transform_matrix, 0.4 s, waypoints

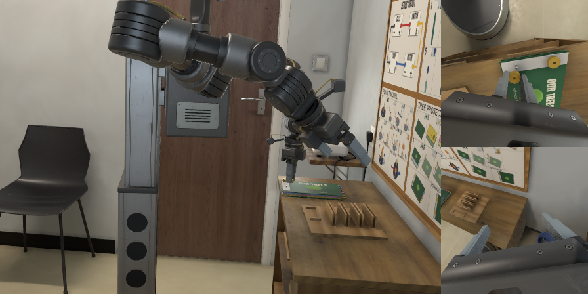R 343 -524 316, 71 25 -66, 38 -92 6, 110. L 417 199 60, 0 0 -100, 54 84 0, 23. Base. Camera -36 -1546 544, 11 97 -21, 99 -10 5
right matrix: 0.597 0.383 0.705 0.343 0.300 -0.922 0.246 -0.524 0.744 0.065 -0.665 0.316; gripper: 0.110
left matrix: -0.840 0.542 -0.004 0.417 0.542 0.840 -0.001 0.199 0.003 -0.003 -1.000 0.060; gripper: 0.023
base: 0.000 0.000 0.000

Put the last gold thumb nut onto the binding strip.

right matrix: 0.597 0.383 0.705 0.343 0.300 -0.922 0.246 -0.524 0.744 0.065 -0.665 0.315
left matrix: -0.867 0.499 -0.003 0.416 0.499 0.867 0.002 0.201 0.004 0.000 -1.000 0.059; gripper: 0.000
